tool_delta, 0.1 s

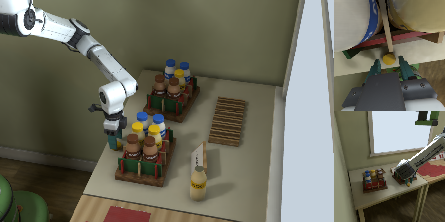R -200 1193 1302, 0 100 0, -22 0 -97, 51. Base. Camera 2029, 0 63 78, 100 0 0

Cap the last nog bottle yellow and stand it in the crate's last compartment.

R500500508 B500500500
